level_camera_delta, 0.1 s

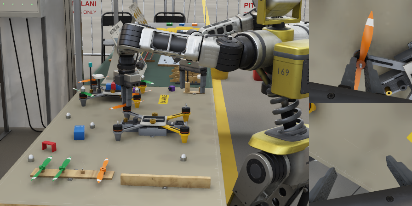R 157 525 2009, -1 100 1, -71 -1 70, 96. L -107 549 1875, -1 100 0, 65 0 -76, 17. Base. Camera 619, 0 28 96, 100 0 0

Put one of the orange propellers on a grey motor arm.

R499500501500500500500 L499501499499500500513
